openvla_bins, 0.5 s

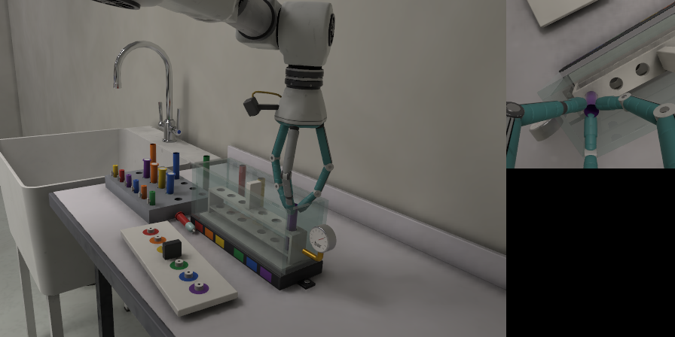R 70 64 732, -5 95 30, 37 -27 89, 12, tips 0 -12 199, 11 7 199, -11 6 199. Base. Camera 411, 5 -95 -30

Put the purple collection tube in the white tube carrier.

128 130 129 128 128 128 21 128 123 130 136 132 131 120 132 130 128 128 128
